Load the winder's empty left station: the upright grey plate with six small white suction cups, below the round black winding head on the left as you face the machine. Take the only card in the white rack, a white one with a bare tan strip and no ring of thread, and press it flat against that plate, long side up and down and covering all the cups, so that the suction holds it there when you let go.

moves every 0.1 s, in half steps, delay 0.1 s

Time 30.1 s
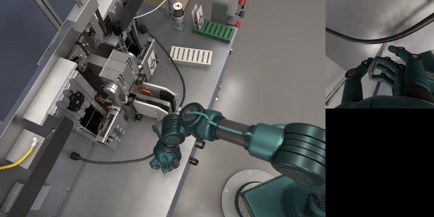C569 R475735275479593470584533543004t500476646i535527647m512497638r488499639l465487623

Rt500499499m500502501l500502502
Rt500499499r500501501l500502502
Rm500501501l500502502
Rt500500499l500502502
Rr500501501l500502502
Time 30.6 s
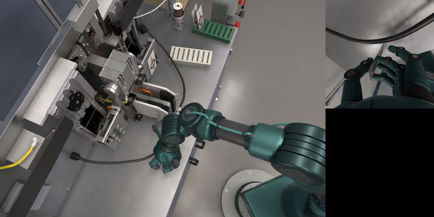C569 R475735275479593470584533543006t500475646i535527647m512499639r488500640l465489625

Rt500501499m500501502l500504504
R500500498507500503500t500501499r500501501l500504503
R499498496513502504500m500501501r500501501l500504503
R501496494519504502500m500502502l500502503
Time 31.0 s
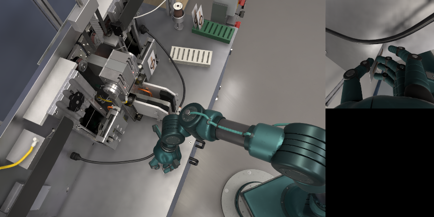C569 R475735274478594473584533543006t500476645i535527647m512500641r488501641l465493629

R499496496525506503500r500501502
R501496494529506504500l500501502
R501496494531506504500m500502501r500501501l500501502
R501496494533506504500m500502501r500502501l500502502
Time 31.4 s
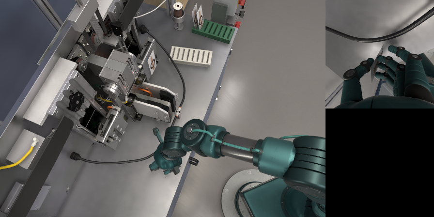C569 R475735274474596491585527545007t500476644i535527647m512502642r488503643l465494632

R501496494533506504500
R501496494532506506500m500501501l500502502
R499498494532506506500m500501501
R501498494531506504500m500501501
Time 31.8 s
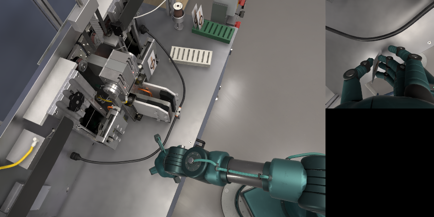C569 R475734273471595513586520547009t500476644i535527647m512504643r488504644l465496634

R500498492531506504500l500501501
R501498494527506503500l500501501
R499498494523504504500l500501501
R499500496517504503500l500501501
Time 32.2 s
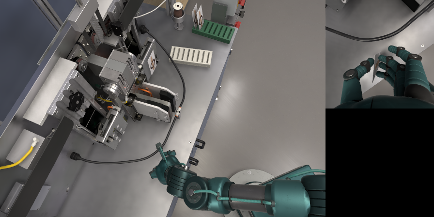C569 R475733273470589533588512547009t500476644i535527647m512504644r488504644l465497635

R500500498511502502500l500501501
R500500500506502501500l500501501
Rl500501501
hold
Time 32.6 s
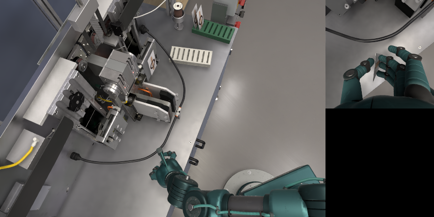C569 R475733272469586540588510546009t500476644i535527647m512504644r488504644l465498636

Rl500501501
Rt500503501
Rt500507499l500500501
Rl500500501
Rt500508498l500500501
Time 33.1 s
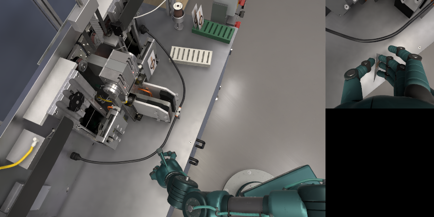C569 R475733272469586540588510546006t500480644i535527647m512504644r488504644l465499637

Rt500507498l500501501
Rt500507498l500501501
Rt500506499l500501502
Rt500506499
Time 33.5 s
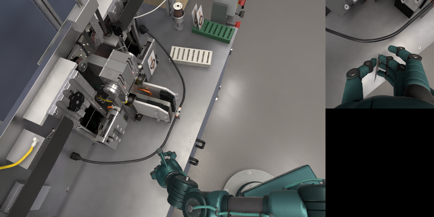C569 R475733272469586540588510546000t500486643i535527647m512505644r488504644l465500639

Rl500501501
Rt500505500l500501502
Rm500498500l500502502
Rt500505499r500499500
